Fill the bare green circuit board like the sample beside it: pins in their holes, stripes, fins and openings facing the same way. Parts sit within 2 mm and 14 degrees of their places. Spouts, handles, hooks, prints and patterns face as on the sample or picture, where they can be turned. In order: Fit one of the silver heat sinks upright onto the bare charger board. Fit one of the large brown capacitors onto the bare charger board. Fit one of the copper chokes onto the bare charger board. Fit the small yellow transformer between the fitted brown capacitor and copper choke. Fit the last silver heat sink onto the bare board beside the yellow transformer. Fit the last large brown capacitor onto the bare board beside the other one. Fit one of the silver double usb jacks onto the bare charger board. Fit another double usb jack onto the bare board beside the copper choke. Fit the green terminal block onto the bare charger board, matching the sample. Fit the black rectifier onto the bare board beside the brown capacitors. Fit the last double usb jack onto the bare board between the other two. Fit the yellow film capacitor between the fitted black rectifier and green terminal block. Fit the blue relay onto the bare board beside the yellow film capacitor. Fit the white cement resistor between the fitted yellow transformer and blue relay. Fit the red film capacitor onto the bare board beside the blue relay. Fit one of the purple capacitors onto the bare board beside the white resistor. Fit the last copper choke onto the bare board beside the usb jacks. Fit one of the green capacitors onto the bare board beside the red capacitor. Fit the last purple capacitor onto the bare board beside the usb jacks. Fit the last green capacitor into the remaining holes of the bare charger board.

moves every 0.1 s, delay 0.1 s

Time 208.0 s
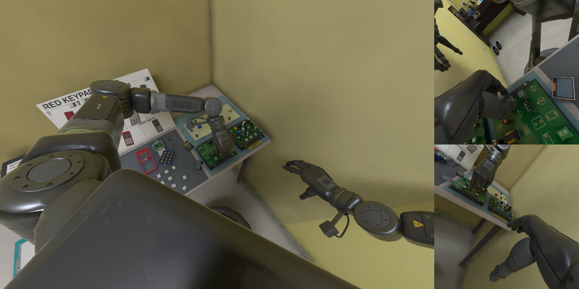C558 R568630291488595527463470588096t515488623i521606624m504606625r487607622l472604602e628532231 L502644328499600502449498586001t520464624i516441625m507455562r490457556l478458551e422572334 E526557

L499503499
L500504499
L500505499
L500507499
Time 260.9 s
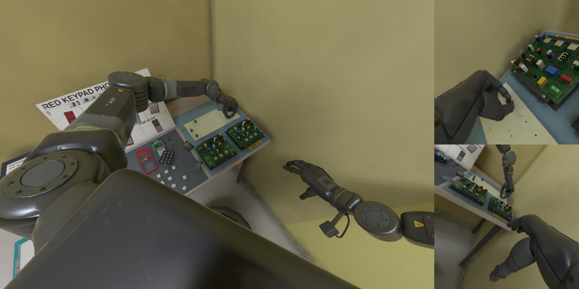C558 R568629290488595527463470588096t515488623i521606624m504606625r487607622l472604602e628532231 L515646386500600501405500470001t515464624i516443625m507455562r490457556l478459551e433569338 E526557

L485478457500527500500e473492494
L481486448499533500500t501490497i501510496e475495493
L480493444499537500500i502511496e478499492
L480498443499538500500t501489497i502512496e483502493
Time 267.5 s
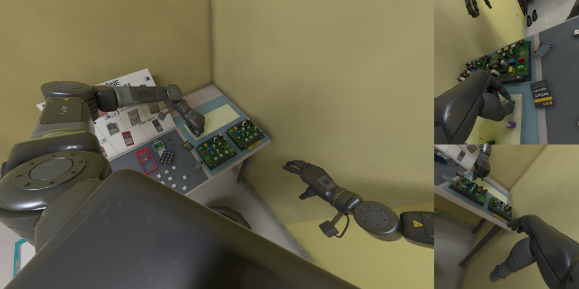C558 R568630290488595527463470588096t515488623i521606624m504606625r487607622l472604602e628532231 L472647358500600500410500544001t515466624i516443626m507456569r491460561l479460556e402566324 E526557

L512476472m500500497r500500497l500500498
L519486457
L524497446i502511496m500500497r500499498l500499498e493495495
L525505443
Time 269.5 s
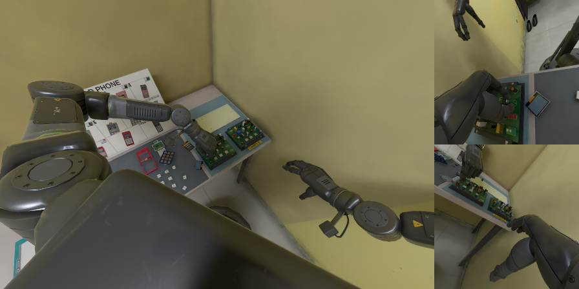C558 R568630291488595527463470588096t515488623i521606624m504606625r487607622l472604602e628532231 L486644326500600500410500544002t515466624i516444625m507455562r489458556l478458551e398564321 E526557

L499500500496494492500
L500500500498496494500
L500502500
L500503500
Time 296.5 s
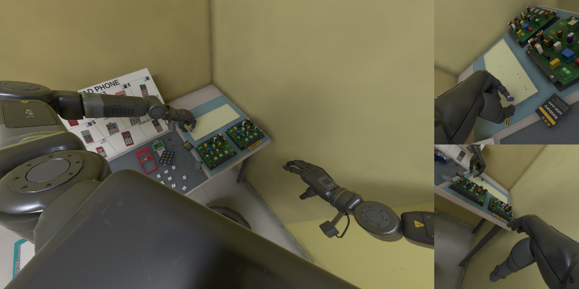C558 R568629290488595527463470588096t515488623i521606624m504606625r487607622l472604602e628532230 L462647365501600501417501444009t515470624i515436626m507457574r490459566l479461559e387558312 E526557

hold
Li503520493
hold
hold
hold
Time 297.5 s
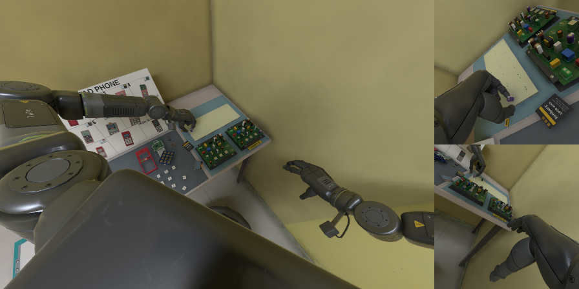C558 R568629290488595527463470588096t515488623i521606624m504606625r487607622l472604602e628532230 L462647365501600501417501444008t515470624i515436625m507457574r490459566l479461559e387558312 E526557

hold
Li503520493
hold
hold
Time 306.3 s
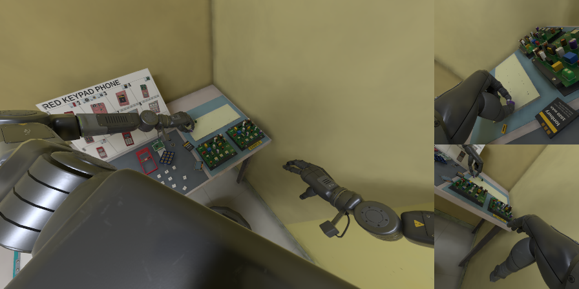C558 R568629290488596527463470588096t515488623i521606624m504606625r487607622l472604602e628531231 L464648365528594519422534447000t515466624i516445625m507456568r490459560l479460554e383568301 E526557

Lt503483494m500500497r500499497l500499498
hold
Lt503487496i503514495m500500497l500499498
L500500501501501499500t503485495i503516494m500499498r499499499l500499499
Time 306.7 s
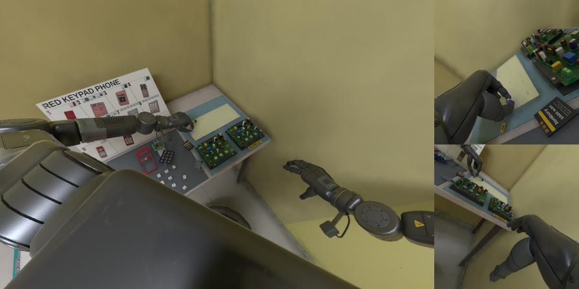C558 R568629291488595527463470588096t515488623i521606624m504606625r487607622l472604602e628531232 L463647366531593521423537448000t515465624i516443626m507456564r490459557l478459552e381572299 E526557

L499500500502501498500t503484495e499513488
L498501498502500496500i502516493r500499499e499519482
L497502498503500495500t502487496i502514495r500499499
L496502497504500495500t502486495i502517493
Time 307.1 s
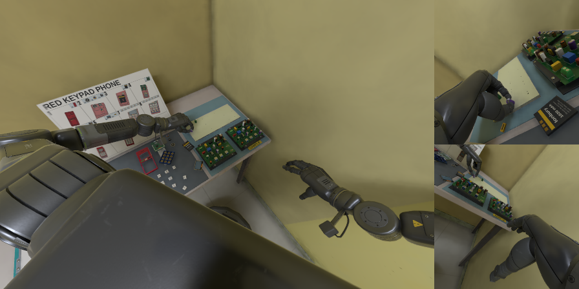C558 R568630291488595527463470588096t515488623i521606624m504606625r487607622l472604602e628532232 L463648365535591523425542449000t515463624i517442626m507455563r490458556l478458551e381577294 E526557

L495502497504500495500t502486495i502518493e502527474
L494502497503499496500
hold
Lt502490496
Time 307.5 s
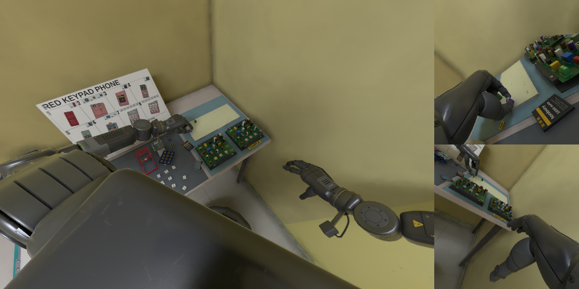C558 R568630291488595527463470588096t515488623i521606624m504606625r487607622l472604602e627532232 L461648364541587528428549451000t515461623i516439627m507455563r490457556l478458551e381587284 E526557

L497501500500500500500i503521492
hold
hold
L496501499501500499500
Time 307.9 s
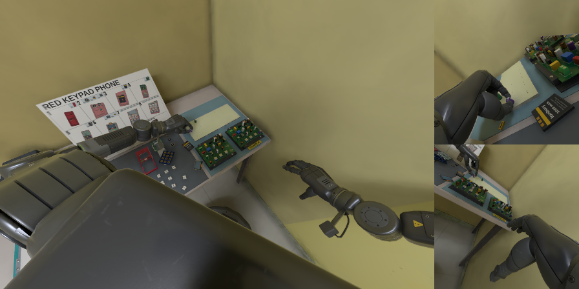C558 R568630291488595527463470588096t515488623i521606624m504606625r487607622l472604602e627532232 L461648365541587528428550452000t515461623i516439627m507455563r490457556l478458551e382589284 E526557

L494501498502500497500
L493502498502500496500t503491497
L492502499502499497500
L492501499502499498500t502493498
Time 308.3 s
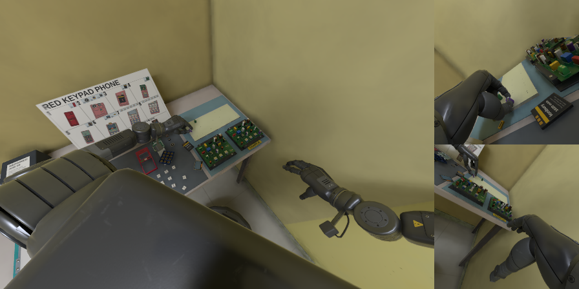C558 R568630291488595527463470588096t515488623i521606624m504606625r487607622l472604602e627532232 L461648364546583531431555454000t516459622i516438627m507455563r490457556l478458551e383594279 E526557

L493501499
L493501499500500499500t501495498i504524491
hold
L494501499500499500500
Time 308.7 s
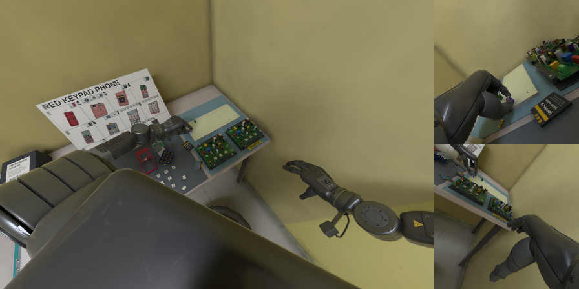C558 R568630291488595527463470588096t515488623i521606624m504606625r487607622l472604602e627532232 L460648364548582531432557454000t516458622i518437627m507455563r490457556l478458551e384596277 E526557

hold
Li500525490
L496501498t499497499i499521493
L500499500498500503500t500499500i499507499
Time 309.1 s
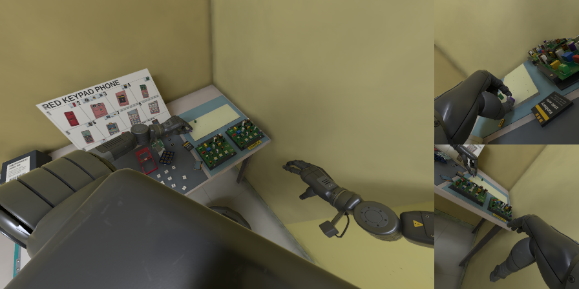C558 R568630291488595527463470588096t515488623i521606624m504606625r487607622l472604602e627532232 L460648364548582532432557454000t517458622i519437627m507455563r490457556l478458551e384596277 E526557

L503498502496500506500t500501500i501499500
L505497504496500506500t501501500i501498500
L506497504497500505500t500501500i501498500
L505497503498500504500i501498500
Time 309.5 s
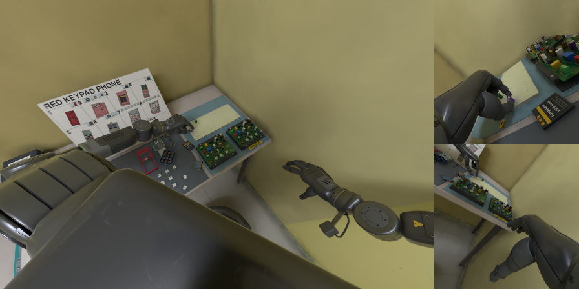C558 R568629291488595528463470588096t515488623i521606624m504606625r487607622l472604602e628532232 L462648365541587528428549451002t517462623i519435628m507455563r490457556l478458551e383588285 E526557

L504498502t500499499
L504498502499500501500
hold
L502499501t500496499
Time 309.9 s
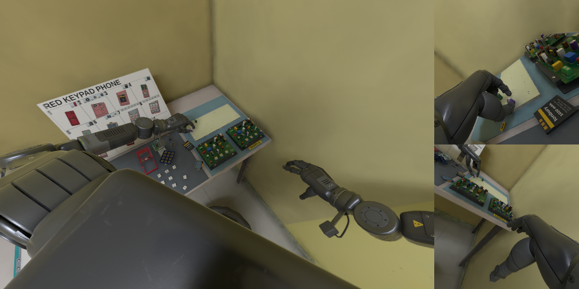C558 R568629291488595528463470588096t515488623i521606624m504606625r487607622l472604602e628532232 L463648366538588526427547450005t517464623i520434627m507455563r490457556l478458551e382585288 E526557

hold
Lt500495498
Lt500495498
Lt500495498
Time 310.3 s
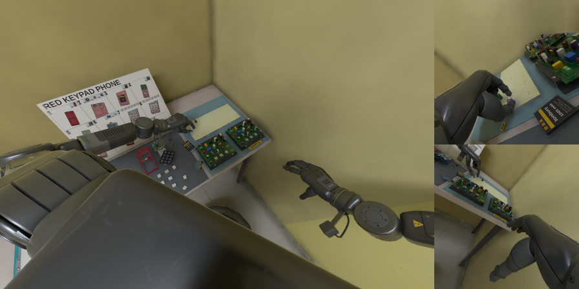C558 R568629291488595527463470588096t515488623i521606624m504606625r487607622l472604602e628532232 L463648366538589526427547450003t517462622i520434627m507455563r490457556l478458551e382585288 E526557

Lt500495499
Lt500495499
Lt500495499
hold
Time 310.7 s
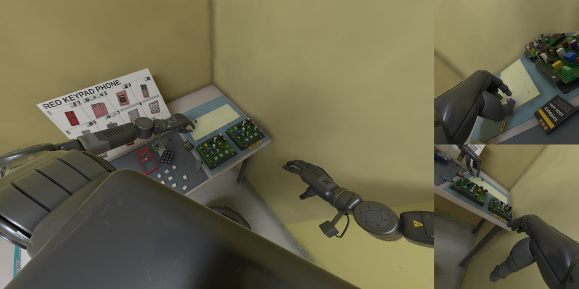C558 R568629291488595528463470588096t515488623i521606624m504606625r487607622l472604602e628532232 L463648366538589526427547450002t517462622i520434627m507455563r490457556l478458551e382585288 E526557

Lt500495498
hold
Lt500495498
hold
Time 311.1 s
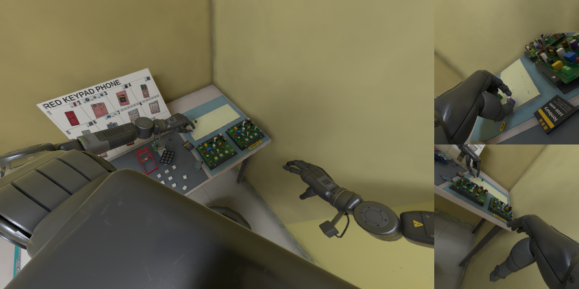C558 R568629291488595527463470588096t515488623i521606624m504606625r487607622l472604602e628532232 L463648366538589526427547450002t517461622i520434627m507455563r490457556l478458551e382585288 E526557

hold
hold
hold
Lt500496499
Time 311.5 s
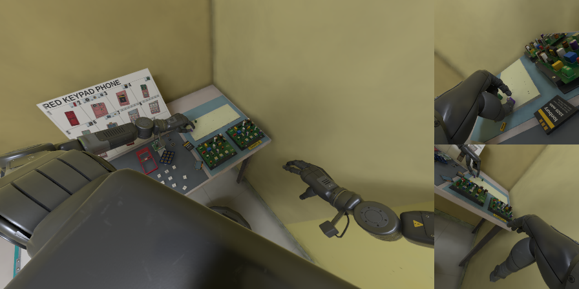C558 R568629291488595527463470588096t515488623i521606624m504606625r487607622l472604602e628532232 L463648366539588526427547450000t517459621i520434627m507455563r490457556l478458551e382585288 E526557

Lt500499500m500500501r500500501
hold
Lt499501501
Lt499502501i499500499l500500501
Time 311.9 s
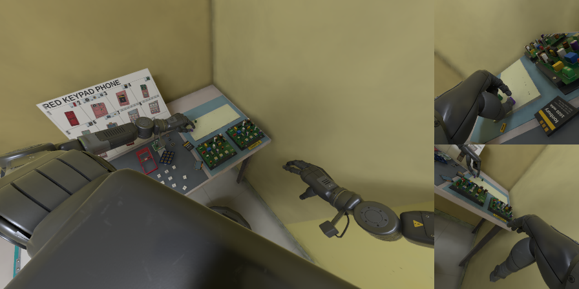C558 R568629291488595527463470588096t515488623i521606624m504606625r487607622l472604602e628532232 L463648366539588526427547450000t517458621i520434627m507455564r490457557l478458551e382585288 E526557

Lt500503501
hold
Lm500500501r500501500l500501501
L501499500500501500500t499507501i498499500m500501505r500500503l501502503
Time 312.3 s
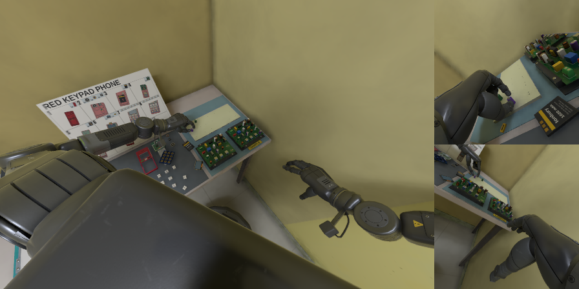C558 R568629291488595527463470588096t515488623i521606624m504606625r487607622l472604602e628532232 L463648366539588526427547450001t517461622i519434626m507455564r490457557l478458552e382585288 E526557

L502498500499503502500t499509501i497500499m500501507r500502506l500501502
L503497501498505505500t499508501m500501507l501502503
L503497502497507508500i498501499m500500505r500500503l501502503
L503498502496508511500t499502501i499501500r500500502
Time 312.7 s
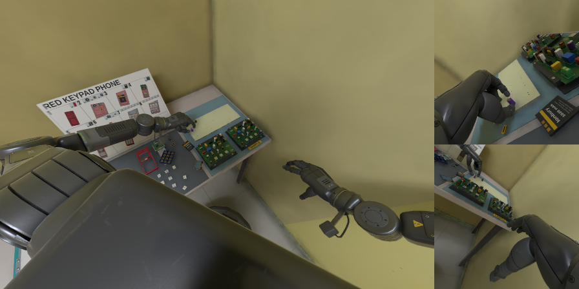C558 R568629291488595527463470588096t515488623i521606624m504606625r487607622l472604602e628532232 L464647366534592521421540455010t516470624i516434625m507457572r490459563l479462556e382579294 E526557

L504498502494511513500r500500502l501500502
L504498502493513515500e510490523
L504500502493513517500r500500502
L504501502493513517500m499500501l500500501
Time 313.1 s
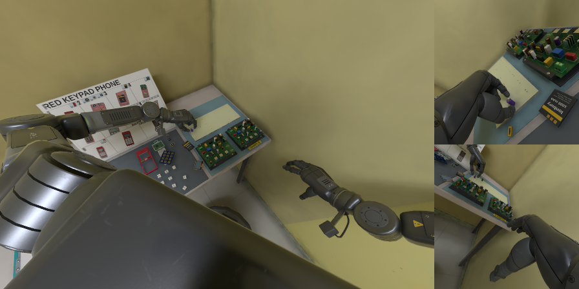C558 R568629291488595527463470588096t515488623i521606624m504606625r487607622l472604602e628532232 L464647366519598509408521466010t515471624i515435626m507456574r490459565l479462558e385573303 E526557

L504499503494513516500
L505499502494512515500
L505499501494511513500l500499501
L504499501495510512500
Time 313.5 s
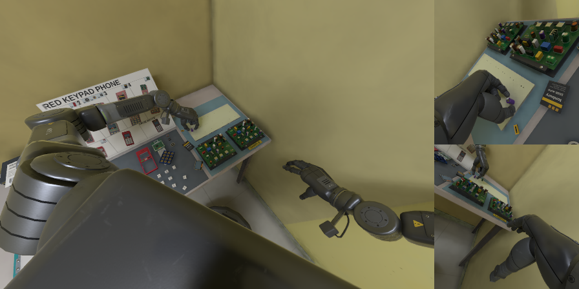C558 R568629291488595527463470588096t515488623i521606624m504606625r487607622l472604602e628532232 L465648367496600499402496483010t515471624i515435626m506457574r490459566l479462559e392577311 E526557

L503499501497508509500
L502499500498505506500
hold
L501499499499501501500
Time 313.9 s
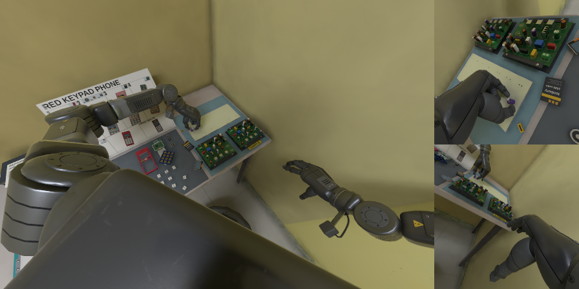C558 R568629290488595527463470588096t515488623i521606624m504606625r487607622l472604602e628531232 L465648367483598495402483493010t515471624i515435626m506457574r490459566l479461560e399579316 E526557

hold
hold
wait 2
L499499499501499497500t500495500i500506500
L498499498502499494500
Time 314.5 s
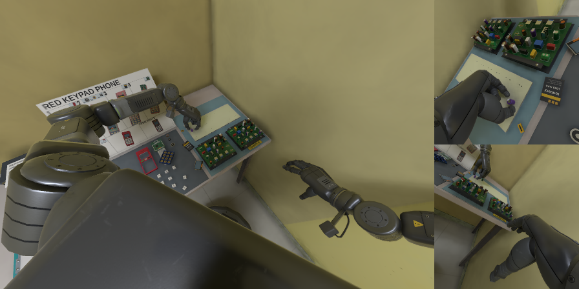C558 R568629291488595527463470588096t515488623i521606624m504606625r487607622l472604602e628532232 L466648367483598494402483494010t515471624i515435626m506457574r490459566l479461560e399580316 E526557

L498499498501499495500t500495500i500507500
Lt500495500i501506500
L500499500500499499500t500499500i501507500
Lt501495498i501506498
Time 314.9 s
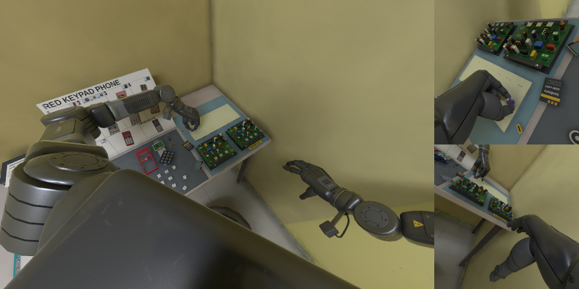C558 R568629291488595527463470588096t515488623i521606624m504606625r487607622l472604602e628532232 L465648367489599495401489492003t515466625i516441626m506456574r490459566l479461560e397579314 E526557

Lt501488496i502512495m500500497r500500497l500500498
Lt502480493i503518492
Li503518492m501500497r500500497l501500497
L500499499501500500500t502480493i503519492m501500497r500500497
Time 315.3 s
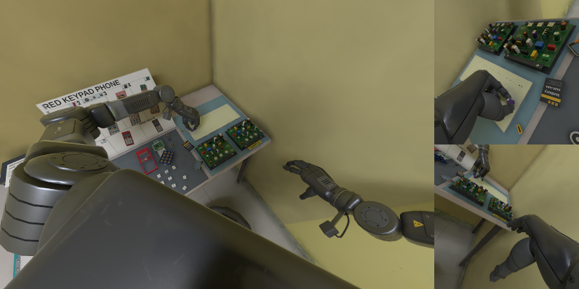C558 R568629290488595527463470588096t515488623i521606624m504606625r487607622l472604602e628532232 L465648367490599495401489492001t515465624i516443626m506456572r490459564l479461558e396579314 E526557

L499498499503496497500t503480493m500500497r500500497l501499498
L497498498505492494500m500500497r500500497l500500498
L496497498507489490500m500500497r500500497l500500498
L495497497508487487500
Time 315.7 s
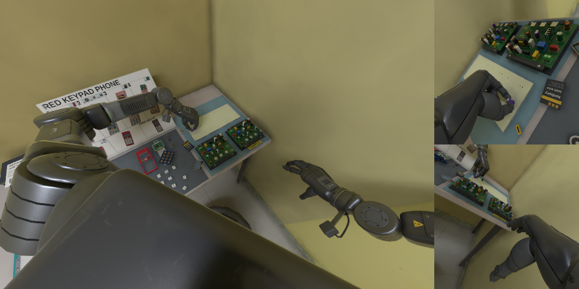C558 R568629290488595527463470588096t515488623i521606624m504606625r487607622l472604602e628532231 L465648367494600499401494486000t514465624i516443626m506456569r490459561l479460555e393578312 E526557

L494498496508487486500m500500497r500499497l500499498
L494498496507487485500
L494498496506486485500t506484494m500500497l500499498
L494498496505486487500m500499498r499499499
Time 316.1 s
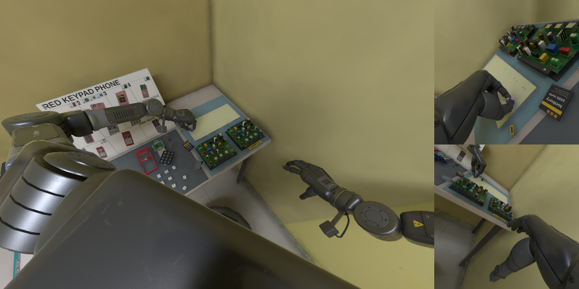C558 R568629290488595527463470588096t515488623i521606624m504606625r487607622l472604602e628532231 L464648366517598512408520465000t512462624i516441626m507456565r490459557l479460552e384573302 E526557

L494499497503486488500
L494499497501485489500
L494499498499483491500
L495499499497482493500
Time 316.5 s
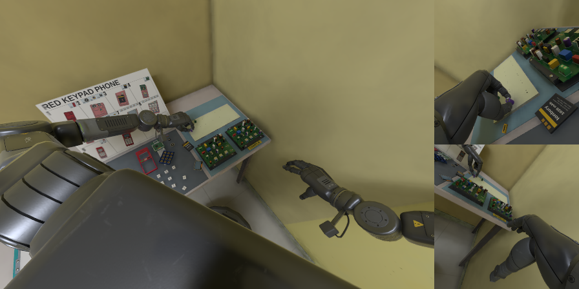C558 R568630290488595527463470588096t515488623i521606624m504606625r487607622l472604602e627532231 L463648365529594519421535450000t511461623i515440626m507455563r490458557l478459551e381574297 E526557

L496499499495483495500t509487495m500500499r500499499l500499499
L496498500494483496500
L496498500494483496500
L496499500495484497500
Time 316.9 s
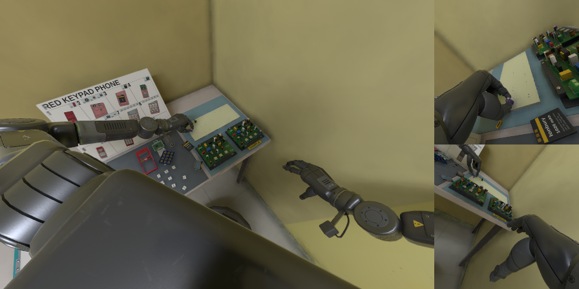C558 R568630291488595527463470588096t515488623i521606624m504606625r487607622l472604602e628532232 L463648365533592521439537430000t511461623i516441626m507455563r490457556l478458551e381570299 E526557

L496499500496488498500t511485495
L496499500497492499500
hold
L496499499500498500500t513484495
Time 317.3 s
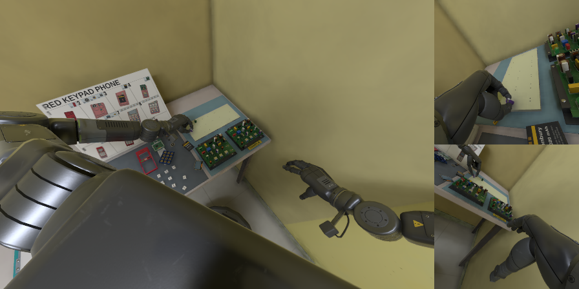C558 R568630291488595527463470588096t515488623i521606624m504606625r487607622l472604602e627532232 L463648365533592520454535418000t510463623i517443626m507455563r490457556l478458551e381568301 E526557

hold
L496499500
L496499500500500501500t514483494
L498499500502506503500
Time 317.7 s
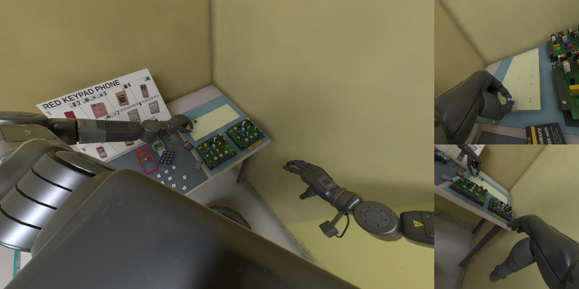C558 R568630291488595527463470588096t515488623i521606624m504606625r487607622l472604602e627532232 L463648365533592521455535418000t511463624i517443626m507455562r490457556l478458551e381568300 E526557

L499499501505514506500
L500499501505517506500
L501499501504516506500
L503499501502512505500
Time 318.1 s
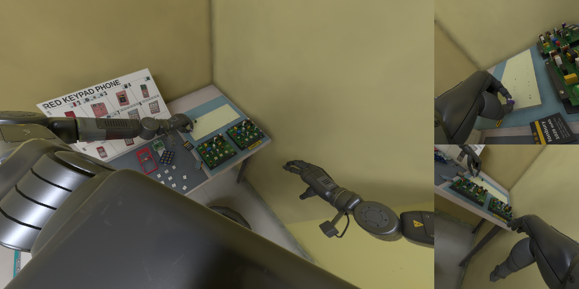C558 R568629291488595527463470588096t515488623i521606624m504606625r487607622l472604602e628532232 L463648366531593520439536429000t513464624i517443626m507455562r490457556l478458551e381568301 E526557

L503498502500508505500
L504498501499506505500
L504498501499505504500
L504498501499503504500t510479492i502516493
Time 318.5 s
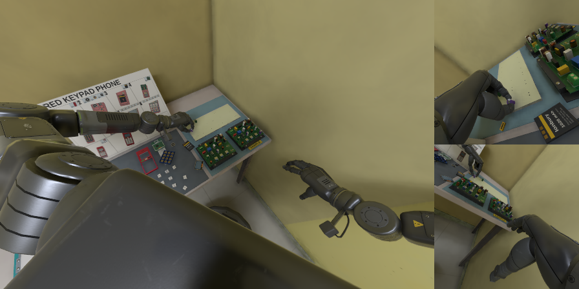C558 R568629291488595527463470588096t515488623i521606624m504606625r487607622l472604602e628532232 L464648366526595517426531440002t515466625i517445625m507455562r490457556l478458551e384563306 E526557

L504498501498502503500
L504498501498501503500
L504498501498501503500i502514494
L504498501498501504500
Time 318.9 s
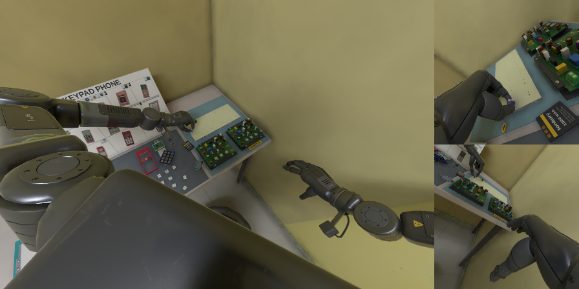C558 R568629291488595527463470588096t515488623i521606624m504606625r487607622l472604602e628532232 L464647366521597514423525441002t515467625i516445625m507455562r490457556l478458551e387558311 E526557

L504498501498500503500
L503498501499500502500
L503498501
hold
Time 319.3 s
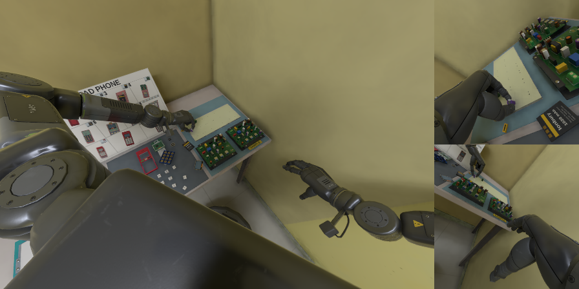C558 R568629291488595527463470588096t515488623i521606624m504606625r487607622l472604602e628532232 L464647366517598512422521441002t516467625i516445625m507455562r490457556l478458551e389554314 E526557

hold
L505498501499500501500
L506497502498500503500
L507496503498500503500
